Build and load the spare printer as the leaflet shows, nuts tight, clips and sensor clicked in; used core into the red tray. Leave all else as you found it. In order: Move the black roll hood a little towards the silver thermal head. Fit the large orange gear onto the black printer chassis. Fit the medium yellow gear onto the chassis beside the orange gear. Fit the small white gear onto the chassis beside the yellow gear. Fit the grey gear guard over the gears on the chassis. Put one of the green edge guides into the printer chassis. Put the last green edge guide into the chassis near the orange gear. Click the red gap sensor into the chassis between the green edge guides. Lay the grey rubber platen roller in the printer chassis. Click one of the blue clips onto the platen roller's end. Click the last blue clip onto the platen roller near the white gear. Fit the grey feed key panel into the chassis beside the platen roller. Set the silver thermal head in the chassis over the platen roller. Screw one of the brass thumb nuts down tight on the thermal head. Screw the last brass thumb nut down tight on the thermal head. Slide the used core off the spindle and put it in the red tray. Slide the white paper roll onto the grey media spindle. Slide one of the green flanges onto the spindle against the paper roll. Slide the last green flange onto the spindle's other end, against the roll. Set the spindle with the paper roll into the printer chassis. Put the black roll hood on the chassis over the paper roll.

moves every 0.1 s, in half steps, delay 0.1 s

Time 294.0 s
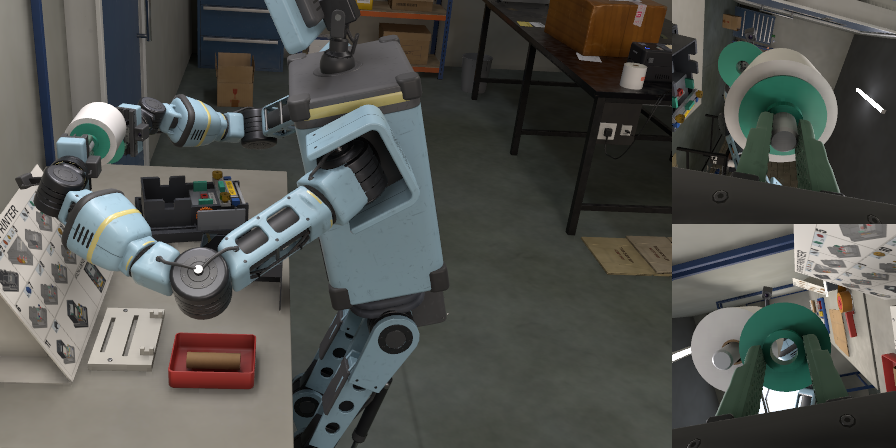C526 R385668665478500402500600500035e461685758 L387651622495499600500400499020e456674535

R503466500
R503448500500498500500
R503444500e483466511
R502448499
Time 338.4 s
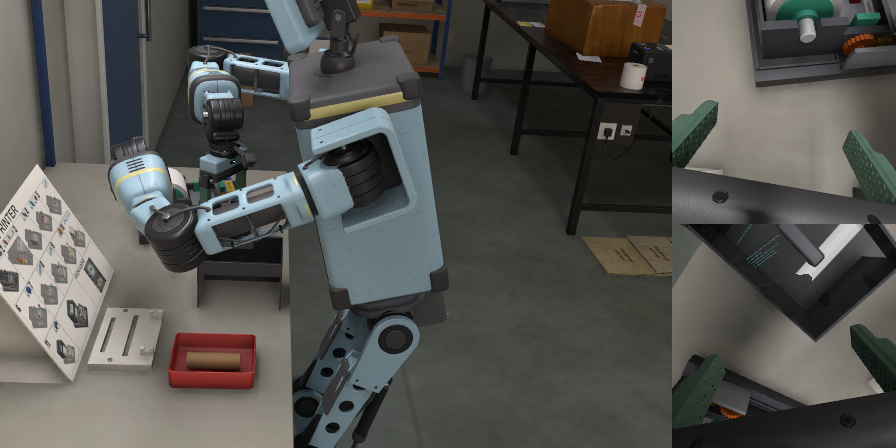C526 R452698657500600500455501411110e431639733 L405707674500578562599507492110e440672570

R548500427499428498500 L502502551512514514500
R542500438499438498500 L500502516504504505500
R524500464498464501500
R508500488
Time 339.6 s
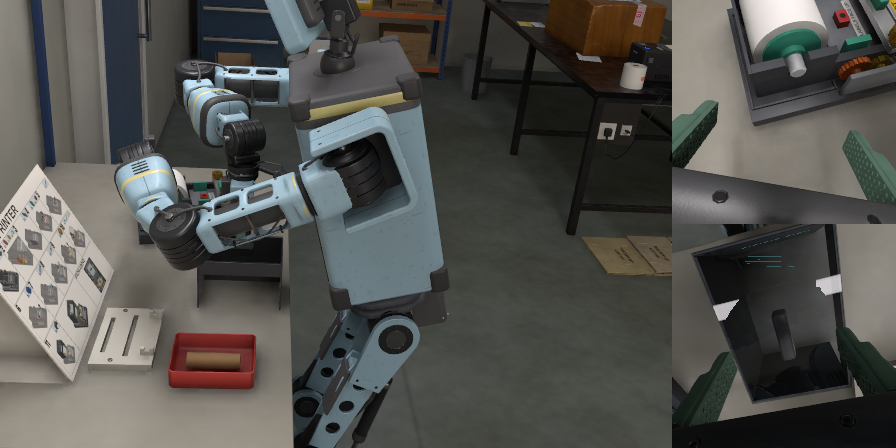C526 R463705642500600500505500400080e427643710 L406707683500573568597516484110e441675578

R502538499500500500460 L500500500
R500532500
R500518500
hold
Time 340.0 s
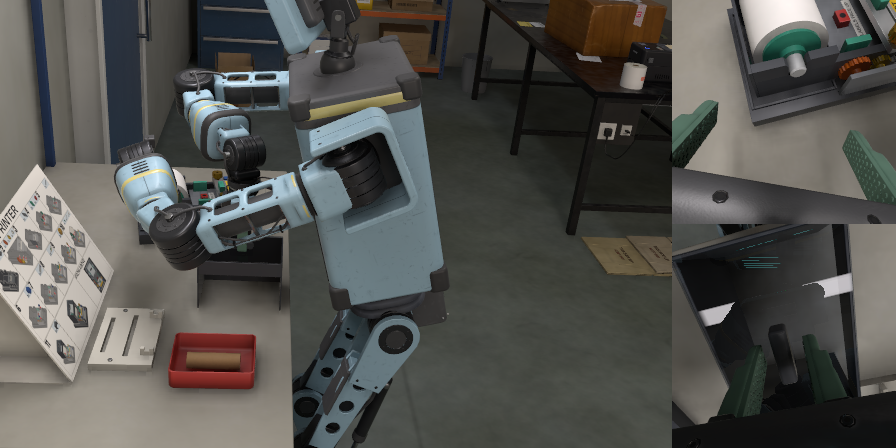C526 R463713642500600500505500400033e427648709 L406707683500573568597516484110e441675578

hold
R500498500500500500467
hold
hold
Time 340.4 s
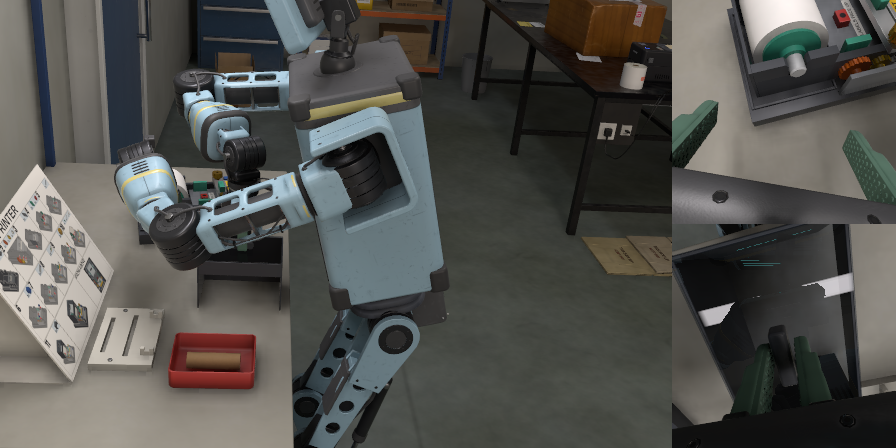C526 R463713641500600500504500400014e427649709 L406707683500573568597516484110e441675578

hold
R500494500
R500464500
R500428500500502500500
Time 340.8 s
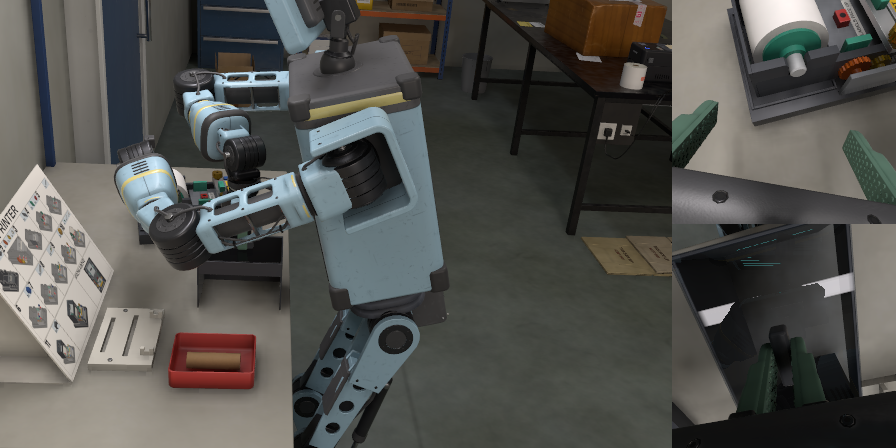C526 R463712642500600500504500400014e427648709 L406708683500573568597516484110e441675578

R498398501500508500500
R498384504500514500500
R497380505500518500500e505422509
R497382505500520500500e509420511
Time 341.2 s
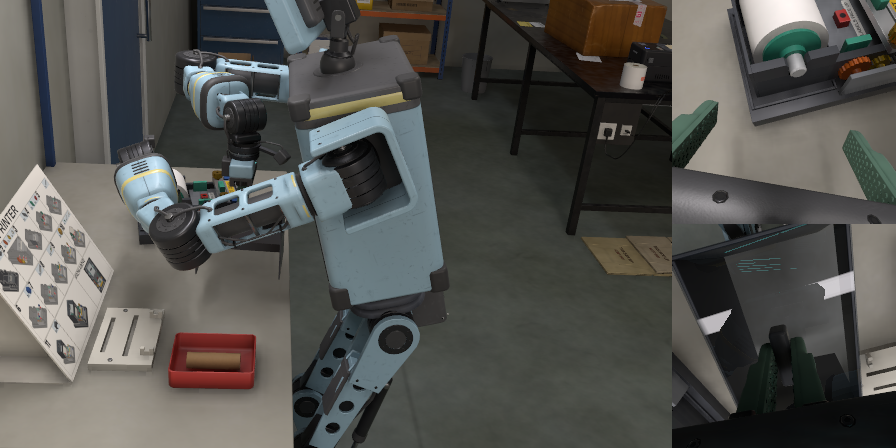C526 R463689642500600500497500400014e427637710 L406707683500573568597516484110e441675578

R497380505500520500500
R497380508500522500500
R497382515500532500500
R495388525500546500500
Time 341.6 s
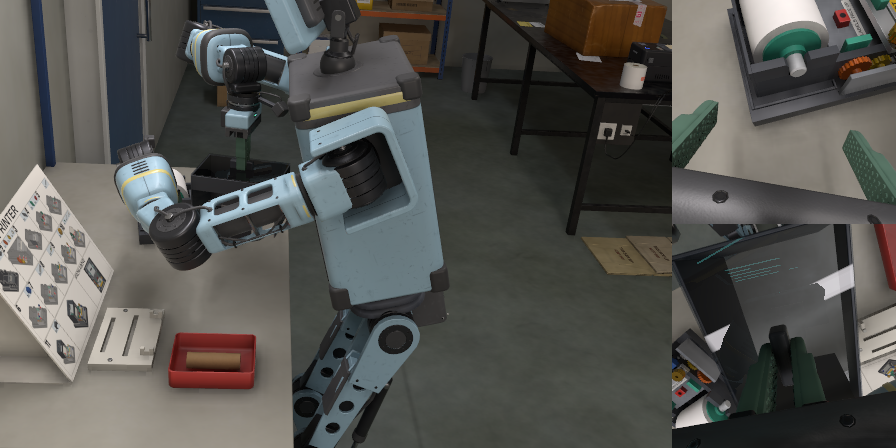C526 R462663644500600500480500402014e430620713 L406707683500573568597516484110e441675578

R497408539501564502500e532428549
R499430554501580502500e537436565
R501452560500586500500e540450571
R499470561500586500500
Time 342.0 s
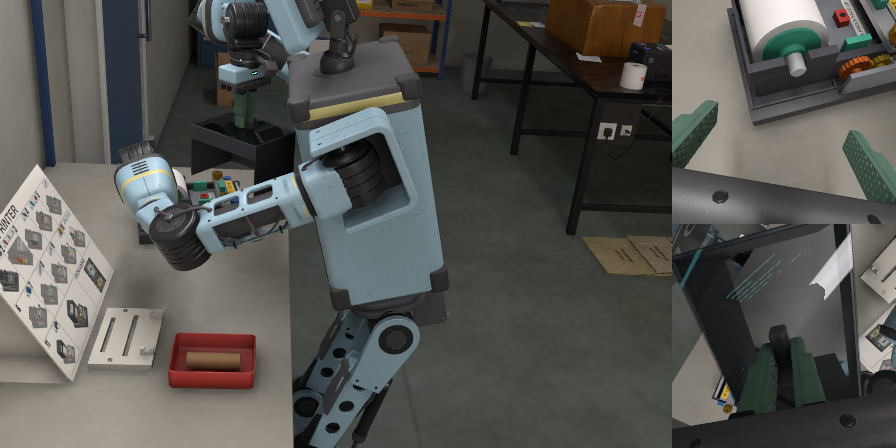C526 R462645653500600500434500425014e436606723 L406707683499573568597516484110e441676578

R498488562500586500500
R498490562500586500500
R495496562500586500500e546486576
R491498563500586500500e548492572
